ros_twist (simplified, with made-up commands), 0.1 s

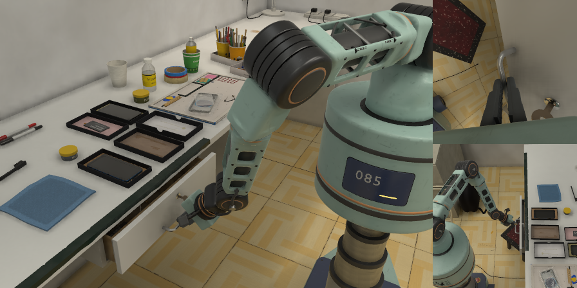R 325 -440 730, 0 -67 -74, 0 -74 67, 7. Camera 980 45 1444, -75 -43 -50, -50 87 1

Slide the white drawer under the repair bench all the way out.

twist: {linear: {x: 0.007, y: 0.187, z: 0.001}, angular: {x: 0.00, y: 0.00, z: 0.00}}
gripper: {position: 0.000}
